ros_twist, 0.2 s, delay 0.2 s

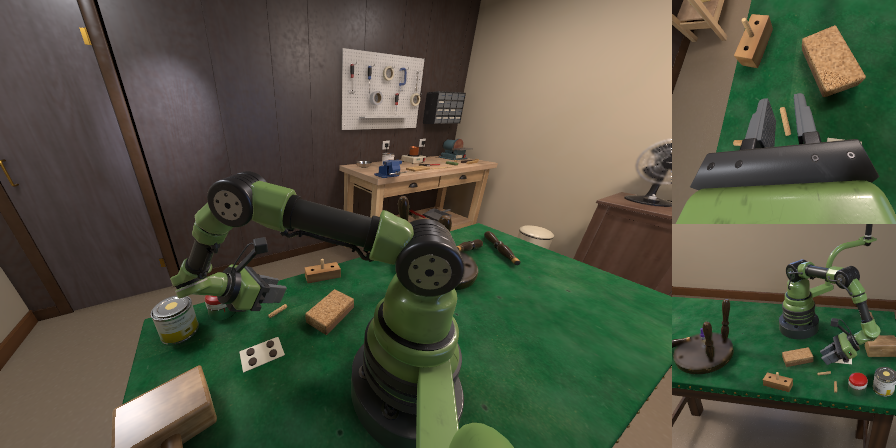R 297 -93 78, -44 -71 -55, -85 53 -1, 26. Camera 28 292 441, 28 -87 -41, -95 -30 0

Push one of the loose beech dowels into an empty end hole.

twist: {linear: {x: -0.001, y: 0.003, z: -0.015}, angular: {x: 0.00, y: 0.00, z: 0.00}}
gripper: {position: 0.026}
